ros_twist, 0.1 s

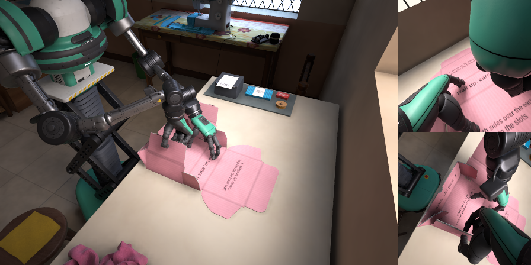R 473 -126 101, -13 -57 -81, 18 79 -58, 0, tips 17 33 106, 20 51 102, 7 46 62, -10 47 60, -22 42 51. L 547 -9 17, 0 -25 -97, -99 15 -4, 96, tips 16 10 123, 24 -104 125, 7 -105 125, -10 -40 67, -21 -39 60. Base. Camera 804 -621 697, -30 69 -66, 92 40 0

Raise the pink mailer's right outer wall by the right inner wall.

right_twist: {linear: {x: 0.000, y: 0.000, z: 0.000}, angular: {x: 0.00, y: 0.00, z: 0.00}}
right_gripper: {position: 0.000}
right_thumb: {thumb_x: -0.009, thumb_y: -0.045, thumb_z: 0.030}
right_index: {index_x: -0.010, index_y: 0.041, index_z: 0.021}
right_middle: {middle_x: 0.000, middle_y: -0.015, middle_z: 0.030}
right_ring: {ring_x: 0.000, ring_y: -0.016, ring_z: 0.020}
right_little: {little_x: 0.004, little_y: -0.010, little_z: 0.025}
left_twist: {linear: {x: 0.000, y: 0.000, z: 0.000}, angular: {x: 0.00, y: 0.00, z: 0.00}}
left_gripper: {position: 0.085}
left_thumb: {thumb_x: 0.000, thumb_y: 0.000, thumb_z: 0.000}
left_index: {index_x: 0.000, index_y: 0.000, index_z: 0.000}
left_middle: {middle_x: -0.009, middle_y: 0.008, middle_z: 0.004}
left_ring: {ring_x: 0.000, ring_y: 0.000, ring_z: 0.000}
left_little: {little_x: 0.000, little_y: 0.000, little_z: 0.000}
cmd_vel: {linear: {x: 0.000, y: 0.000}, angular: {z: 0.00}}
